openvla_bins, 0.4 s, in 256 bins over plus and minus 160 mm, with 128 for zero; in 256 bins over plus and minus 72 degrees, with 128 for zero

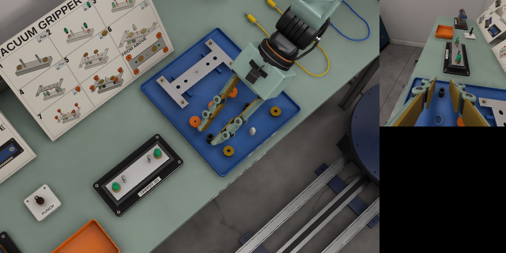R 60 8 1307, -55 69 47, -66 -71 27, 38. Base. Camera 1301, 0 -36 -93

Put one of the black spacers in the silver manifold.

127 136 147 128 128 128 55 128 128 128
